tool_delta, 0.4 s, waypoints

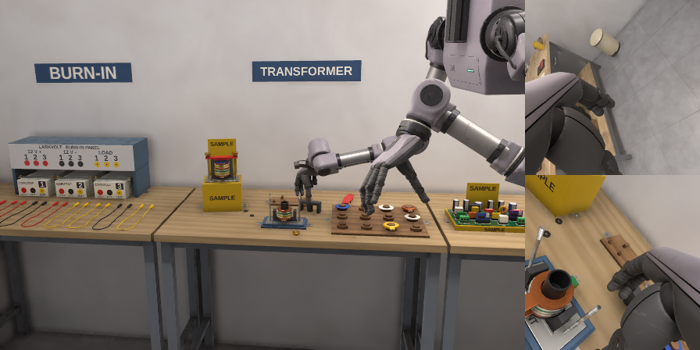R 147 582 1862, -1 100 1, -28 -1 96, 75, tips 14 1 125, 25 91 126, 5 92 126, -11 40 64, -27 37 57. L 270 335 1012, 17 95 -27, 99 -16 5, 96, tips 15 12 123, 26 -105 124, 5 -106 125, -16 -106 122, -40 -102 103. Base. Camera 686, 0 26 97, 100 2 0

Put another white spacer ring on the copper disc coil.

R357458500501499546502t500500500i500501500m500501500r500501502l500500501 L500500500 B500500500
